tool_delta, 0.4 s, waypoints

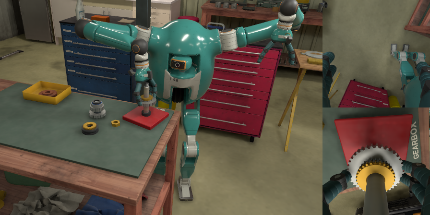R -43 587 1159, 14 99 -9, 55 0 83, 75, tips 0 -48 145, 12 44 146, -12 45 147. L 545 420 1268, 0 100 1, -100 0 0, 126, tips 0 75 145, 12 -74 147, -12 -74 147. Base. Camera 698, 2 48 88, 100 -4 0

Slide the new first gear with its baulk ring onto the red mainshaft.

R504500511500472500483t500542490i500467494m500467494 L500500500
